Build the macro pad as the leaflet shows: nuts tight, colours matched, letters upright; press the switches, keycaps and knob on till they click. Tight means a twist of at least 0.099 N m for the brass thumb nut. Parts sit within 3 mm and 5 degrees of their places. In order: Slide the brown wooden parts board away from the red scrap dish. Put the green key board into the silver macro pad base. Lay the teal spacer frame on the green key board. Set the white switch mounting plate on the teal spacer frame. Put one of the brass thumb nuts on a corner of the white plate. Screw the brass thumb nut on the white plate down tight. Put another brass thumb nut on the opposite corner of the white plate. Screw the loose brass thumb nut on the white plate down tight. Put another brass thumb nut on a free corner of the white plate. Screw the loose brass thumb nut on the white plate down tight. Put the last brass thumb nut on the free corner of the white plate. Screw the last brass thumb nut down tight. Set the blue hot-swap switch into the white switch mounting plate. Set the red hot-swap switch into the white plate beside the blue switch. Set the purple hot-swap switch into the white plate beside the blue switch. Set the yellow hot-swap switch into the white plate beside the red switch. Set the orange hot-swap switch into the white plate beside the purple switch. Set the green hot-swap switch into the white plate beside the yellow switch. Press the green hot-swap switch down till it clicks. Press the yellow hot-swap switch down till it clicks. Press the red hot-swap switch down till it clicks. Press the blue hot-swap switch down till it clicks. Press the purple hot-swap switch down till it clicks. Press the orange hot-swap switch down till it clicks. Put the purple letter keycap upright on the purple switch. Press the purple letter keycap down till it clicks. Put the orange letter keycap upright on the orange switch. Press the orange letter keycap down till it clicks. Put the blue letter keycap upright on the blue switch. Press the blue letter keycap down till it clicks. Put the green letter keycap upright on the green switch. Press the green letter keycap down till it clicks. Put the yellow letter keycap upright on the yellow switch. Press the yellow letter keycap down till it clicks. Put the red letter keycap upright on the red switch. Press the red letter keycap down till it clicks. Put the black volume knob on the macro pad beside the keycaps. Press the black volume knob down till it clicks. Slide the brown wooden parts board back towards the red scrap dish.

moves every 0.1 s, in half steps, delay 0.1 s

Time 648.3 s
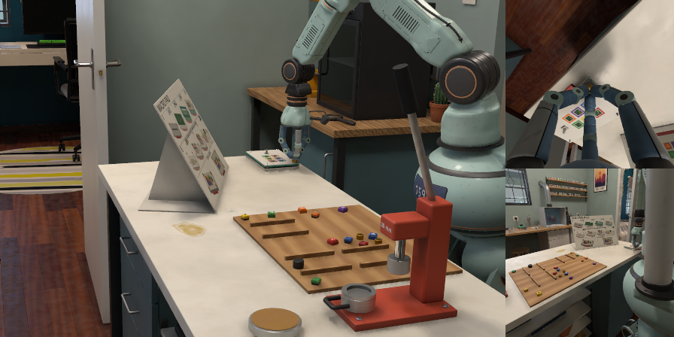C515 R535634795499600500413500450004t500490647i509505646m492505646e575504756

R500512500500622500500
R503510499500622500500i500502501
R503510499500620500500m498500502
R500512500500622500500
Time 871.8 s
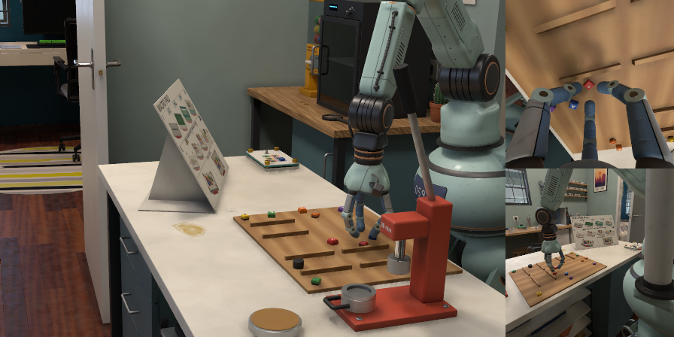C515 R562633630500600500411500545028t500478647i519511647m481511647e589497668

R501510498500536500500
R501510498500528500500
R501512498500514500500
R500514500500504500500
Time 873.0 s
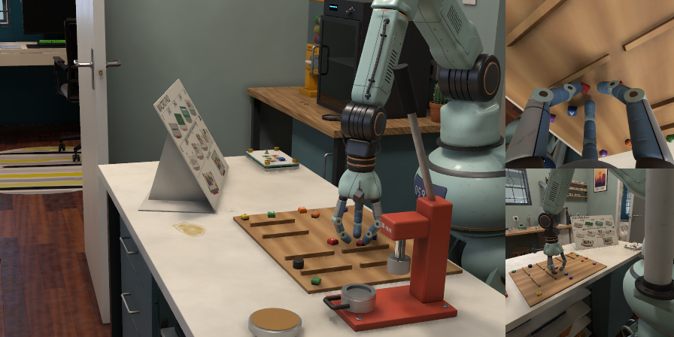C515 R559638632500600500424500565028t500478647i519511647m481511647e586500668

R491500506
R494500506
hold
hold
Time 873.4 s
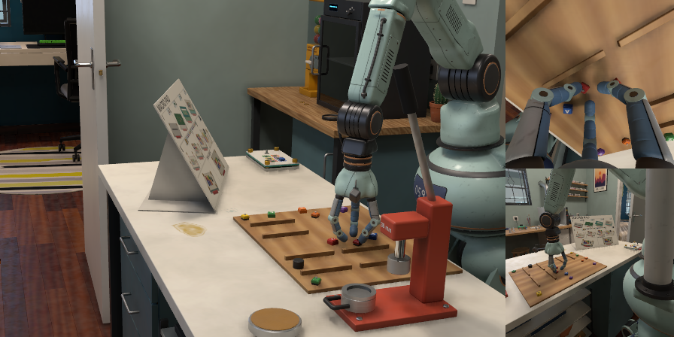C515 R557637634500600500424500565028t500478647i519511647m481511647e585500669

R501492498
R502484497
R506482494500492500500
R509488494500482500500
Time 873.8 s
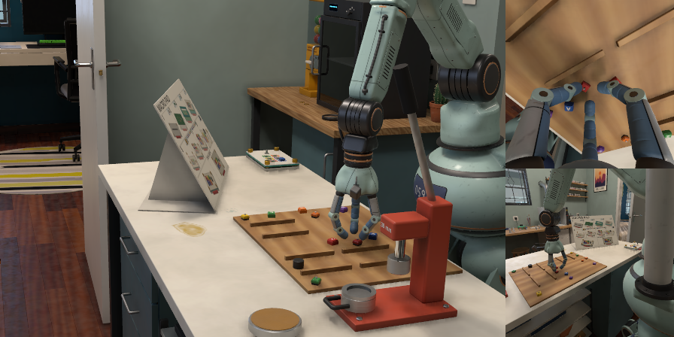C515 R557635633500600500423500564028t500478647i519511647m481511647e586499669

R506494494500474500500
R502496497500470500500
R502496497500476500500
R504496498500484500500
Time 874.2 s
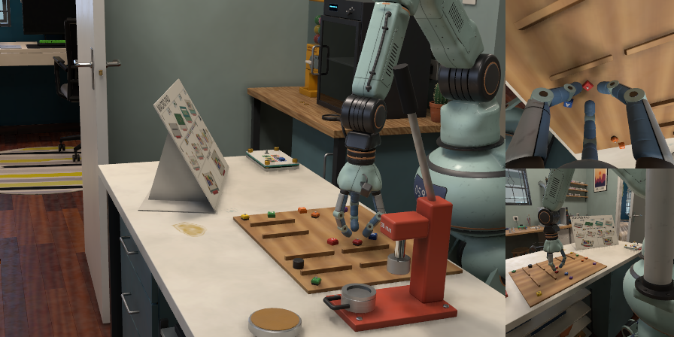C515 R559634632500600500413500549028t500478647i519511647m481511647e587498669

R504496498500492500500
hold
hold
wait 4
R501512503500510500500
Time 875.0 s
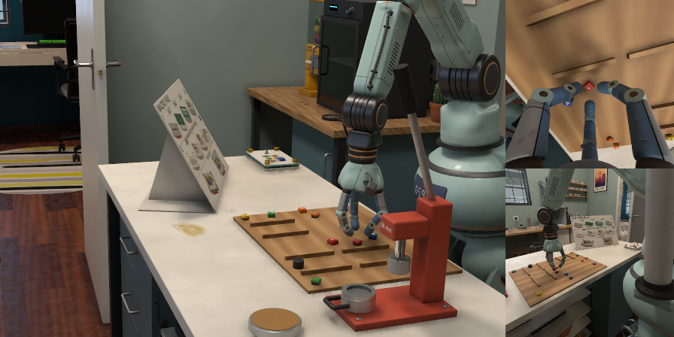C515 R559633632500600500410500544028t500478647i519511647m481511647e588497669

R502522504500520500500
R501524503500516500500
R502522501
R500516500
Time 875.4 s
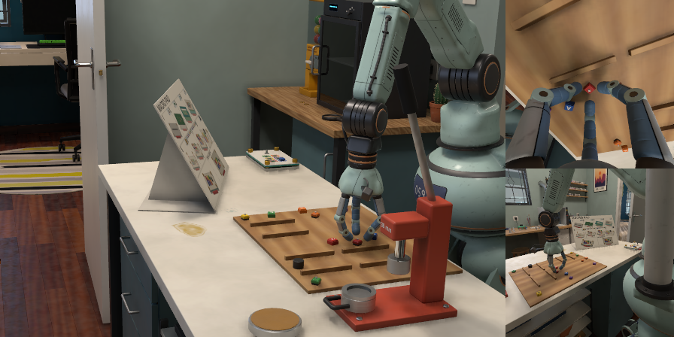C515 R559637632500600500415500552028t500478647i519511647m481511647e587499668

R500510500
hold
R500502500
Rt500505500i495498500m504497500
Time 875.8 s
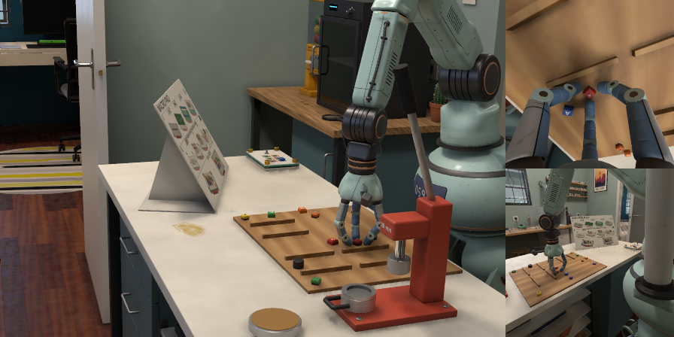C515 R559639632500600500415500553028t500478647i519511647m481511647e586501667

hold
Rt500505500i495497500m504497500
Rt500505500i495497500m505498500
Rt500505500i495497500m505498500
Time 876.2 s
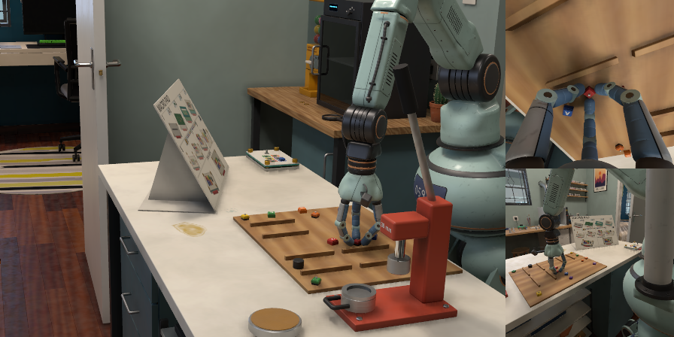C515 R559639632500600500415500553018t500483647i515508647m485508647e586501667

Rt500501500i499499500m501500500
Rt500503498i495497497m505497497
hold
Rm504497497
hold
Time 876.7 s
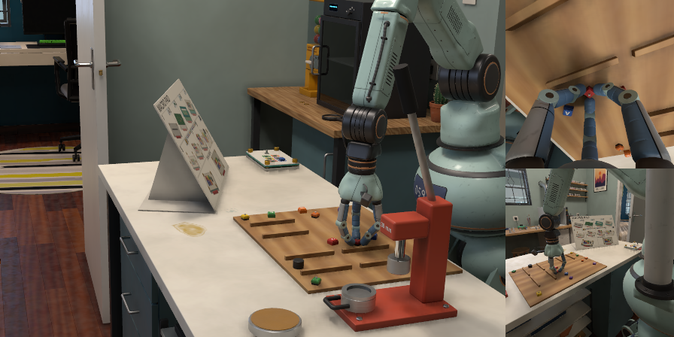C515 R559639632500600500415500553015t500485647i513507647m486508647e586501667

Ri496498498m504498498
hold
hold
R500494500
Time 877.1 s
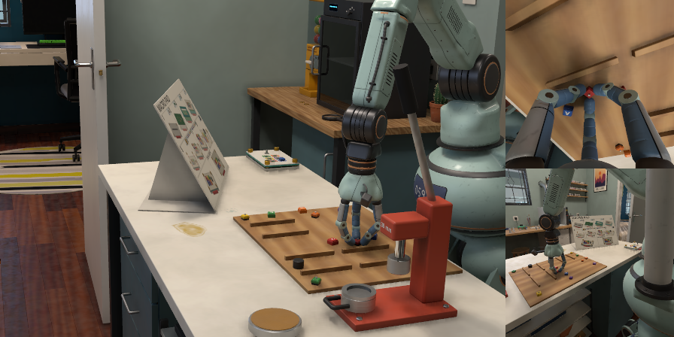C515 R559639632500600500415500553015t500485647i513507647m486508646e586501667

R500486500
R501470503
R498456511
R490452541500504500500
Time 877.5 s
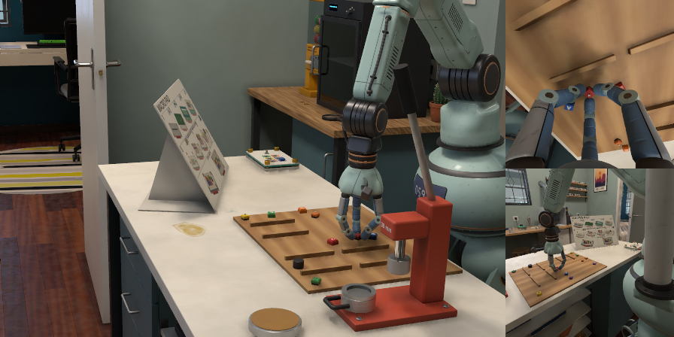C515 R559634633500600500415500553015t500485647i513507647m486508646e587499669

R482460572
R476476596501506498500
R473490611501508498500
R473498616500508500500
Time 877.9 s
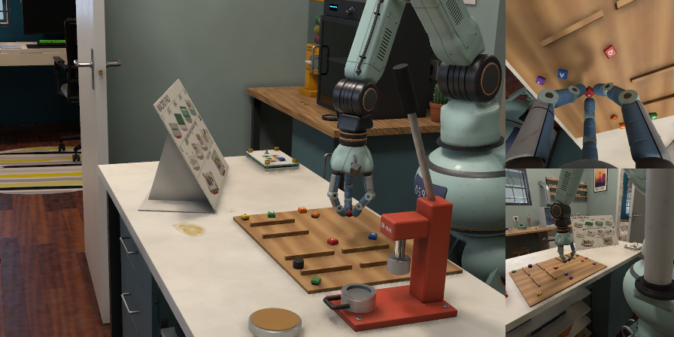C515 R555627650500600500417500556015t500485647i513507647m486508646e588491679

R472500613502508501500
R472500618503508499500
R472498618503510499500
R473498616502510501500
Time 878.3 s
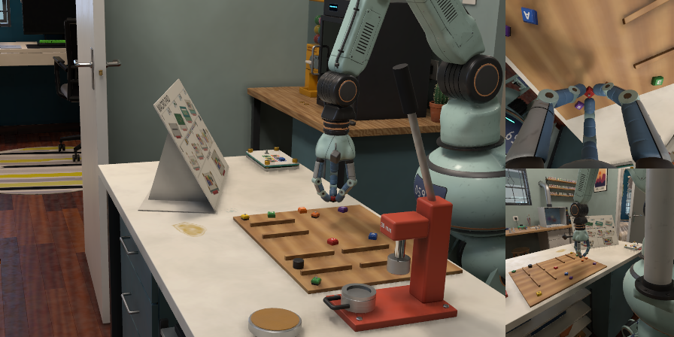C515 R549627675500600499421501561015t500485647i513507647m486508646e585487692

R472498618502510501500
R472498618502512501500
R470498616501512498500
R470500616501512498500
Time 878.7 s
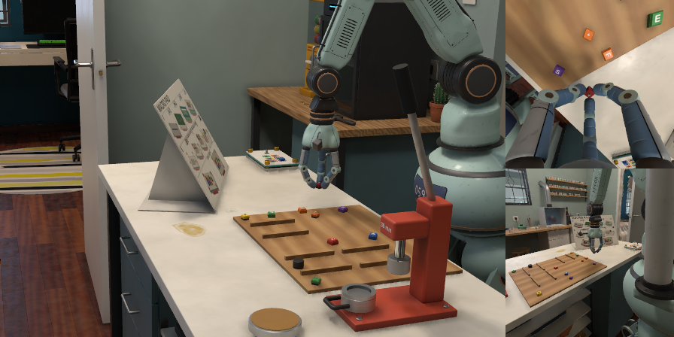C515 R543627700500600499426500567015t500485647i513507647m486508646e583486704

R470500616502512501500
R471500615502510501500
R470498616503510499500
R470498616503512499500
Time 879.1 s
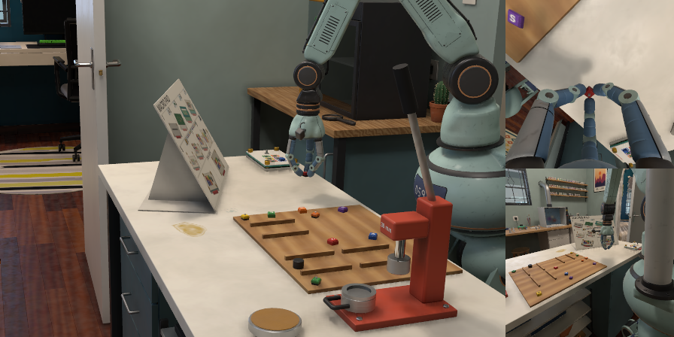C515 R537626726500600499432501573015t500485647i513507647m486508646e580488717

R471500619502512501500
R470500616502510501500
R471500615503510499500
R470500616503510499500
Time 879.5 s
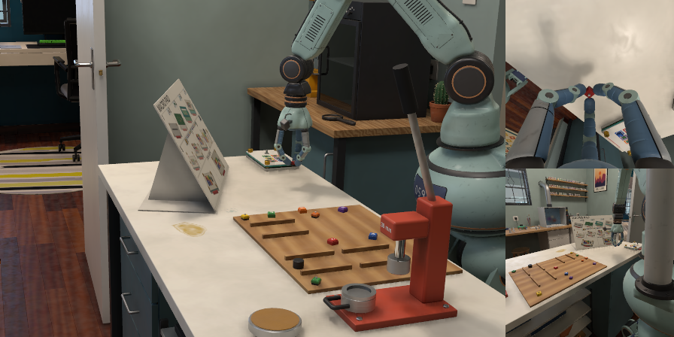C515 R530626752500600499438501579015t500485647i513507647m486508646e577491729

R471500615502510501500
R471498615502508501500
R472498613502508501500i496499498m503497498
R474502607502506501500
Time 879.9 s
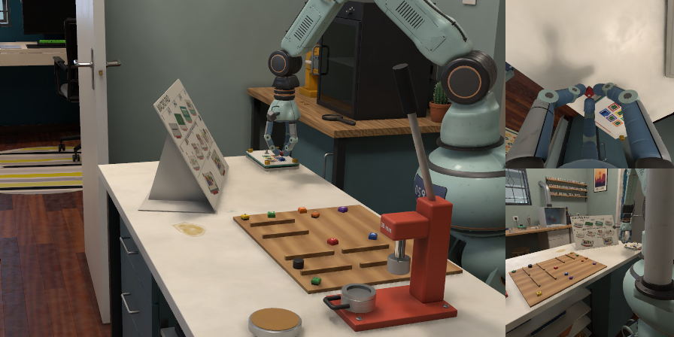C515 R524626777500600499444501583015t500485647i513507647m486508646e574498742

R476506592503506499500
R482516572
R488526552502502501500
R493530529502502501500
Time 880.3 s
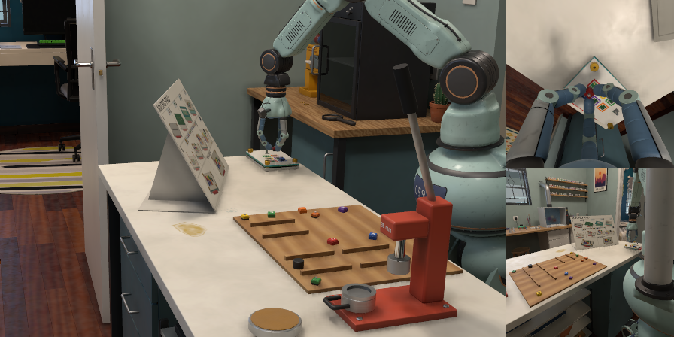C515 R520628795500600500447500585015t500485647i512508646m485507646e571507753

R498528511
R499518502
hold
Ri497498498m505498498
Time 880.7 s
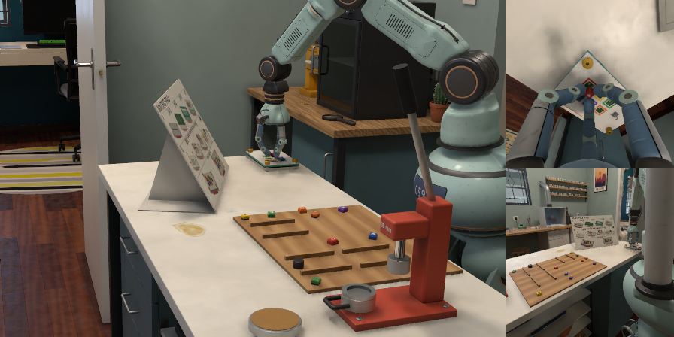C515 R519633798500600500448500585015t500485647i512508646m485507646e569512757

hold
hold
hold
hold
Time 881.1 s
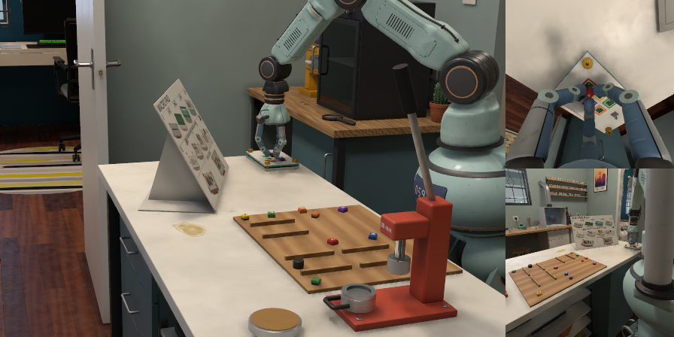C515 R519633798500600501448500585015t500485646i513508646m485508646e569511757

R501506498
R501512498500498500500
R501514498
R498512499
R498508499i497497499
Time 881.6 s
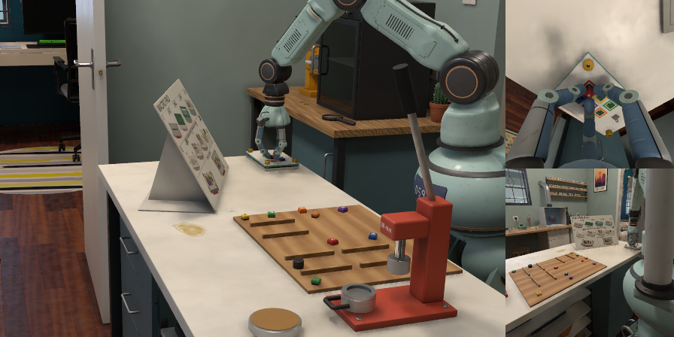C515 R519635798500600501447500585015t500485646i513508646m485508646e568512757

R500506500
hold
hold
hold
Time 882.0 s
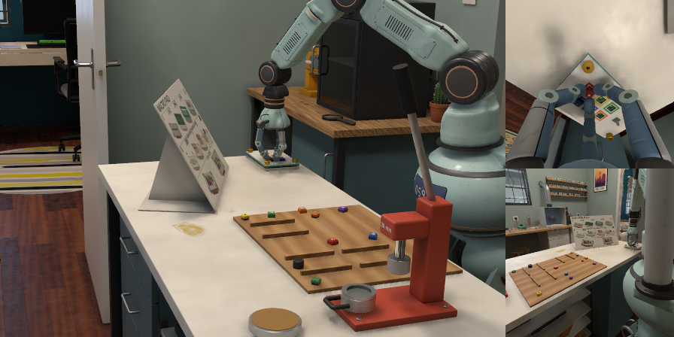C515 R519636798500600501447500585015t500485647i513507647m486508646e568513757

R502500501
R500500500
Ri497499499m503499499
Rt500501500i499500500m501500500
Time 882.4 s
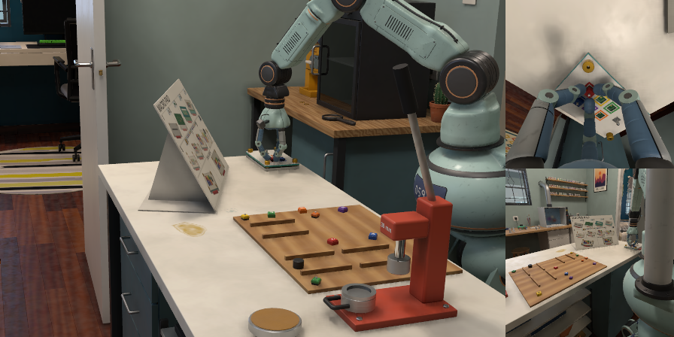C515 R519636798500600501447500585015t500485647i513507647m486508646e568513757

Rt500499500i501500500m499500500
Rt500496500i503501500m497501500
hold
Rt500498500
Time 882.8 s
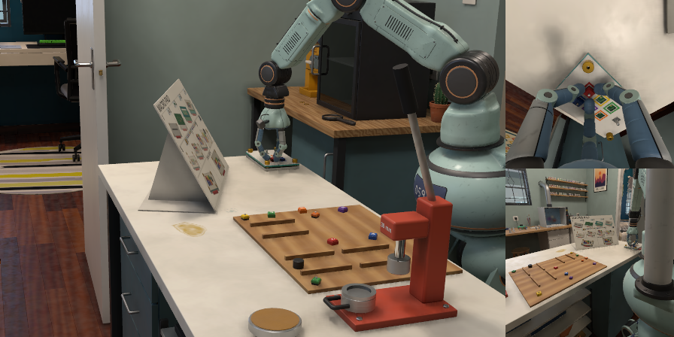C515 R519636798500600501447500585019t500482647i515508647m484509646e568513757

Ri502501500m500501500
Ri501501500
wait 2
R500492500
R501482498t500497500i502502500m498501500
R504468491
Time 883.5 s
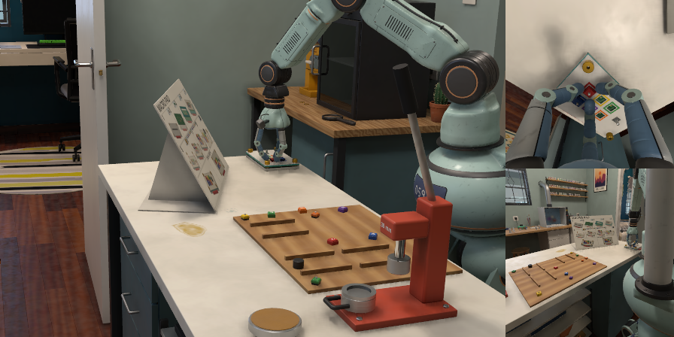C515 R519636798500600501447500585022t500481647i517509647m483510646e568513757

R510460478498498499500
R521466449498496499500
R533480419500494500500
R542490398500490500500
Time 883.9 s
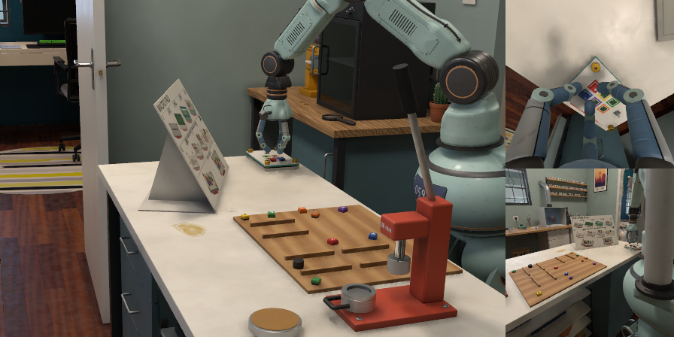C515 R522629792500600500446500584027t500478647i518511647m482511647e571506752

R545496389500488500500
R546498387498488499500
R546498387498488499500
R548500386498486499500
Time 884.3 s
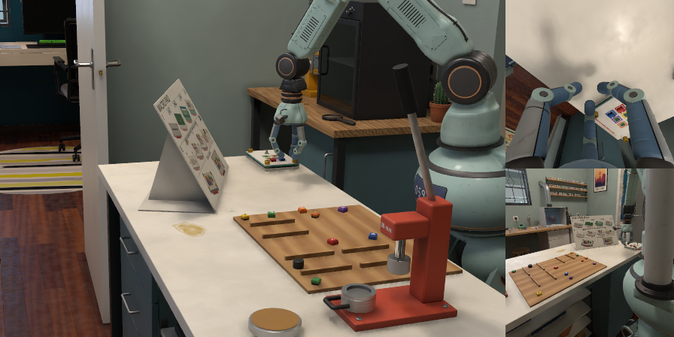C515 R531627769500600501439499579027t500478647i519511647m481511647e576495740

R545500389498484499500
R546498387498484499500
R545498389498484499500
R545498389498482499500
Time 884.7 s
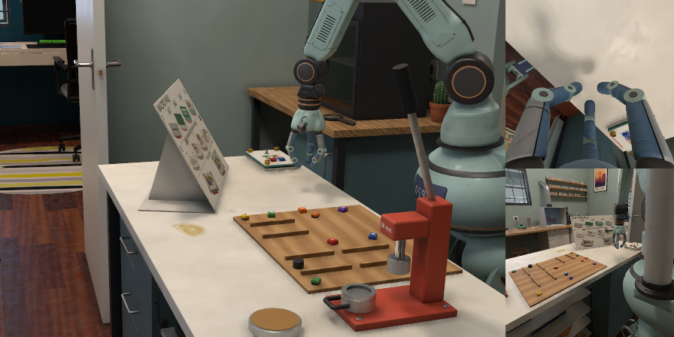C515 R541627744500600501430499572027t500478647i519511647m481511647e580488727

R548498386498482499500
R546498387498482499500
R545498389498482499500
R544498388498484499500
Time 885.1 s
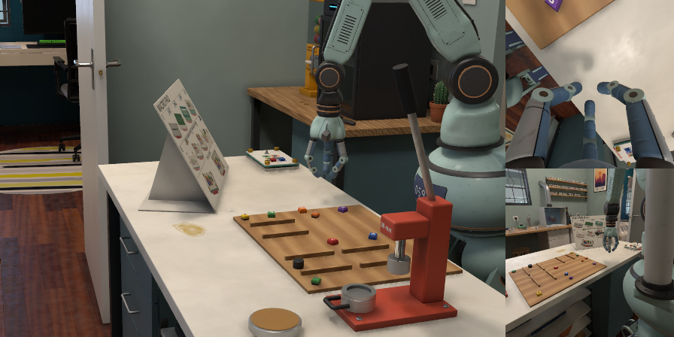C515 R552627719500600501421499562027t500478647i519511647m481511647e585484714

R544498388498484499500
R544500388498484499500
R545500386498484499500
R545498386497484501500
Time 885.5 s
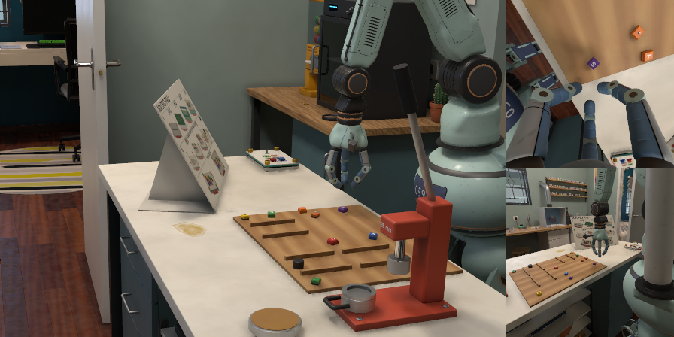C515 R562626694500600501414499551027t500478647i519511647m481511647e590482702

R546498384497484501500
R545498386498486499500
R545500386498488499500
R541502396498490499500
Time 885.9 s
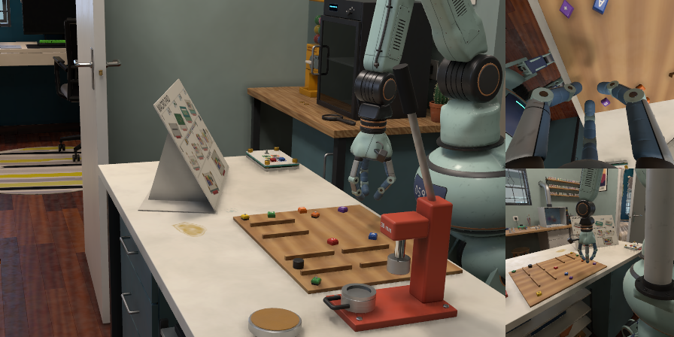C515 R572626670499600501409499541027t500478647i519511647m481511647e596482690

R536506407497492498500
R527516425497494498500
R519528445498494499500
R511532469
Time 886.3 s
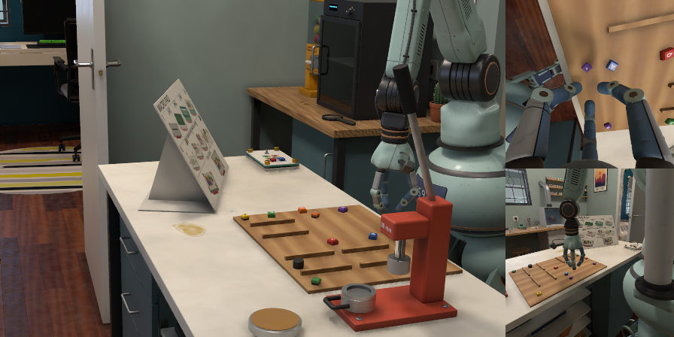C515 R580627650500600500406500535027t500478647i519511647m481511647e599485679

R503530488
R499518497
hold
hold
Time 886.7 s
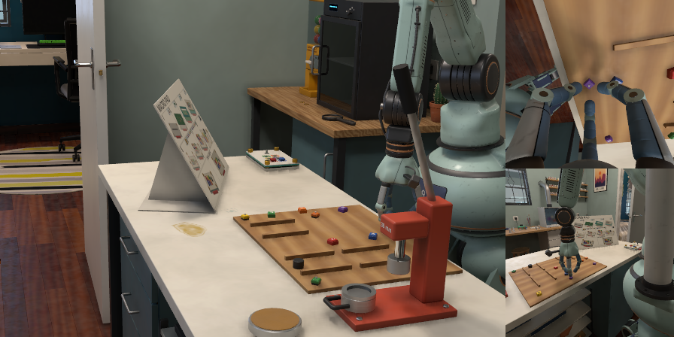C515 R581633646500600500406500534027t500478647i519511647m481511647e596489673

R500500500
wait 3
R501512498
R502522497500502500500
R501524498
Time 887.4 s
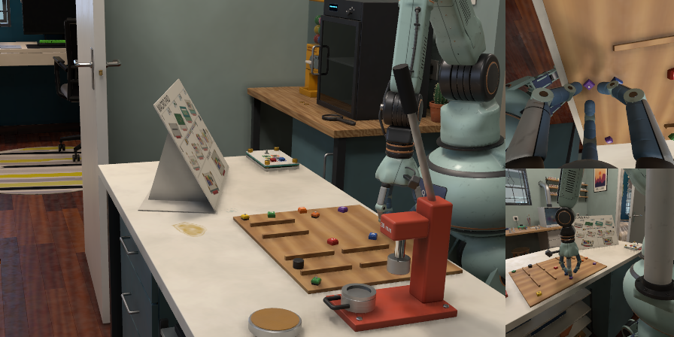C515 R582634646500600500406500534027t500478647i519511647m481511647e596490673

R500520500
R500514500
R500510500
R500506500
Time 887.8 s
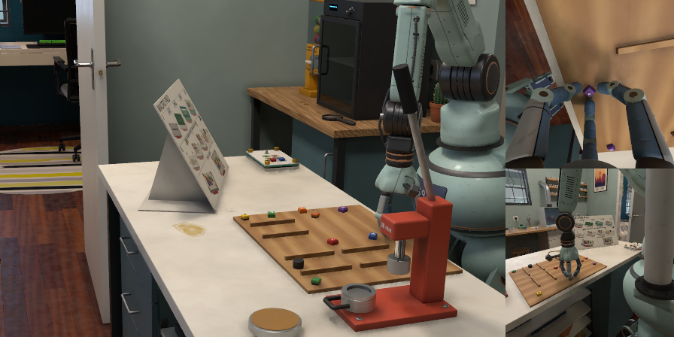C515 R582638645500600500406500535027t500478647i519511647m481511647e594493670

hold
hold
Rt500505500i495497500m504498500
hold
Rt500505500i495497500m504497500
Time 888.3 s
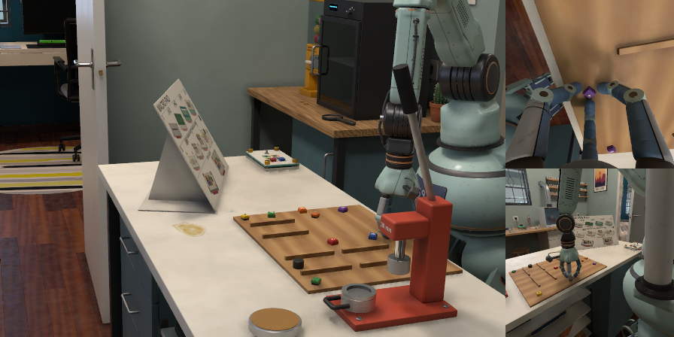C515 R582639645500600500406500535026t500479647i518511647m482511647e593493669

Rt500505500i495497500m504497500
Rt500505500i495497500m504497500
Rt500501499i498499499m501499499
Rt500503498i495497497m505497497
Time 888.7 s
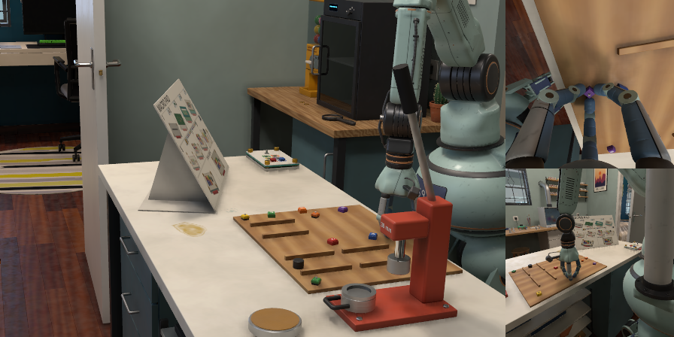C515 R582639645500600500406500535016t500484647i513508648m486508647e593493669

hold
hold
Rm504498498
Ri496498498
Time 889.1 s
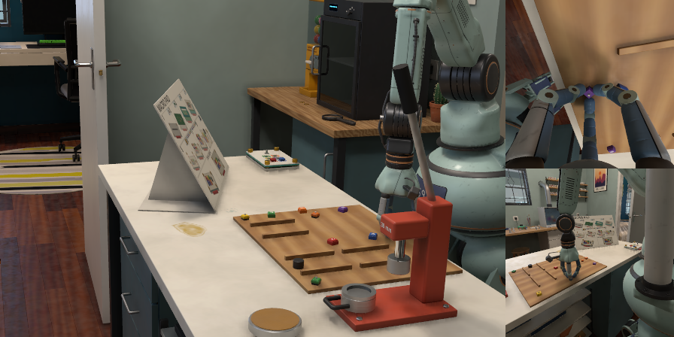C515 R582639645500600500406500535015t500484647i512507647m486508647e593493669

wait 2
R500494500
R500486500
R498470503500502500500
R497456512500504500500
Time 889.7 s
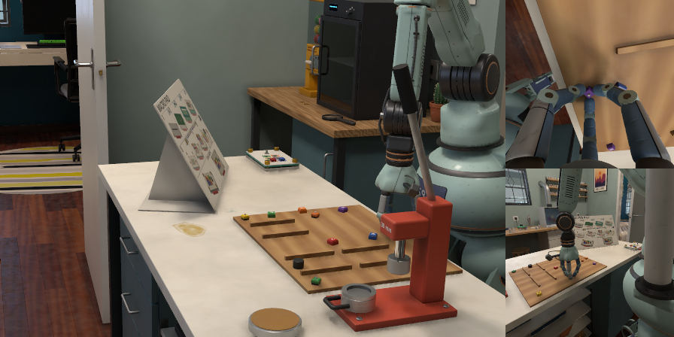C515 R582637645500600500406500535015t500484647i512507647m486508646e594492670

R487454539500512500500
R476460570500520500500
R467476593500528500500
R461490608501534498500
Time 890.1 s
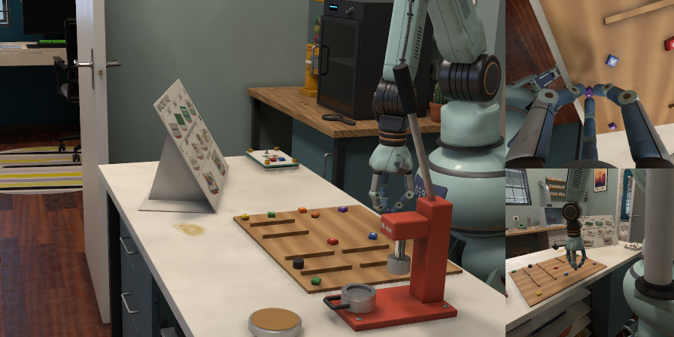C515 R578628656500600499411500545015t500484647i512507647m486508646e597485681

R461498613501538498500
R460498614502542501500
R461498613502544501500
R459500616503546499500
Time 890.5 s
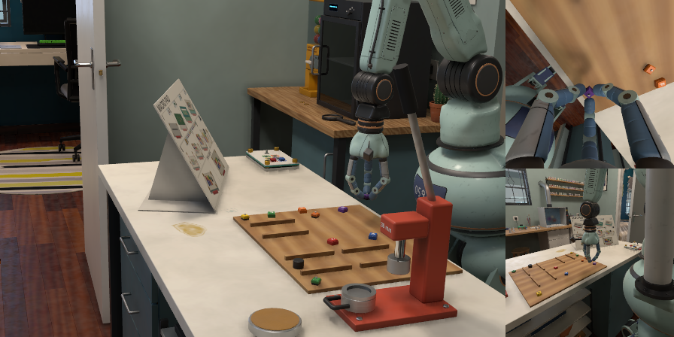C515 R569627680500600499428501569015t500484647i512507647m486508646e594482694

R459500616503548499500
R459498616502552501500
R460498614502554501500
R459500616503554499500
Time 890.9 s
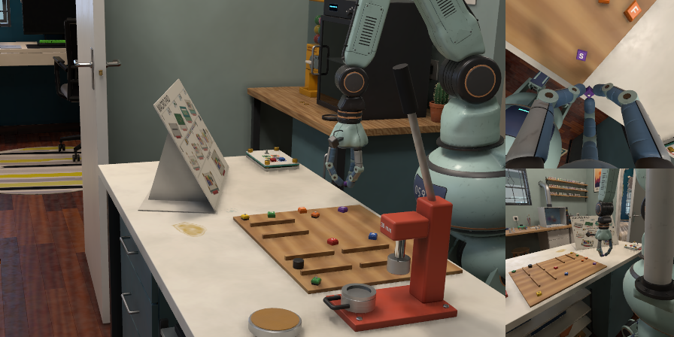C515 R560627705500600499457501590015t500484647i512507647m486508646e590482706

R457500618504554500500
R459500616504556500500
R460500614503556499500
R459502616503556499500
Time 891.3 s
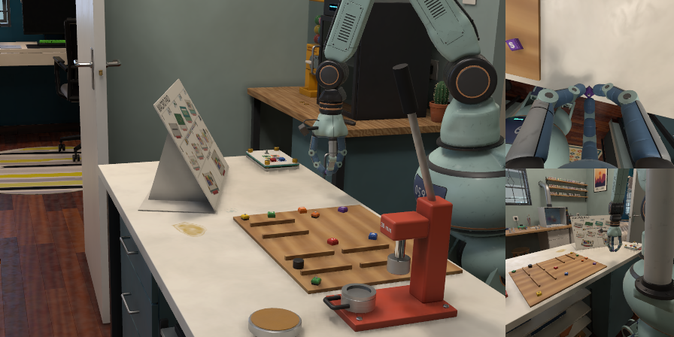C515 R552626730500600499497501600015t500484647i512507647m486508646e586483719

R457500618503554499500
R457500618502554501500
R456500617502552501500
R458500613503550499500
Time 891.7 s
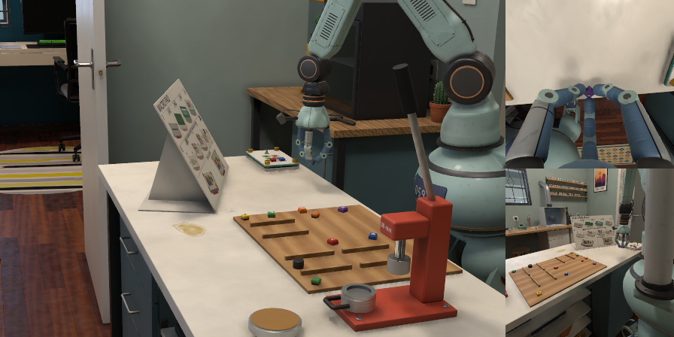C515 R543626755500600499537501593015t500484647i512507647m486508646e582488731

R458500613503548499500t500504498i497497498m504497498
R460500614503544499500
R460500614503542499500
R460500610502538501500
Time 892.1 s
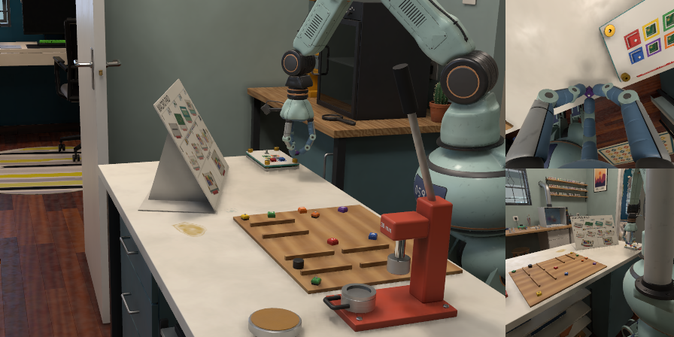C515 R534626780501600499567500575015t500484646i512507647m486508646e578495744

R463502602502532501500
R468506591502526501500
R474516569502520501500
R481526552502514501500
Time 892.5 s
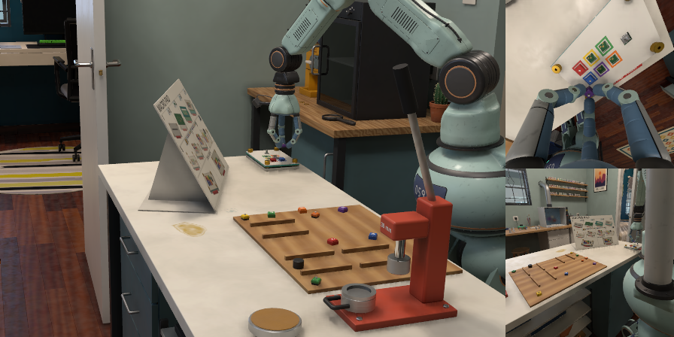C515 R526627801500600499582500557015t500484646i512507647m486508646e574505756

R489532528502508501500
R495530511502506501500
R499516502
hold
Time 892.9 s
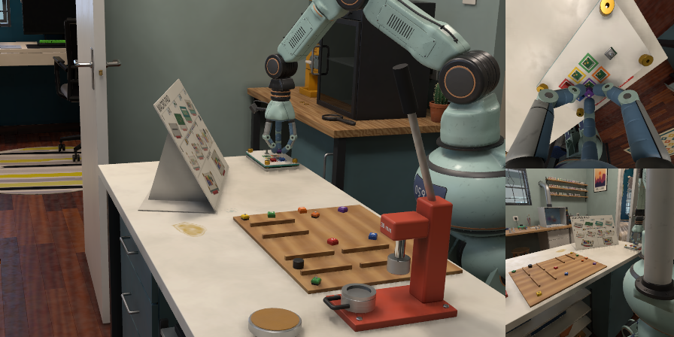C515 R524633807500600499585500552015t500484646i512507647m486508646e572512762

R501500498
hold
hold
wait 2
R500506500500494500500
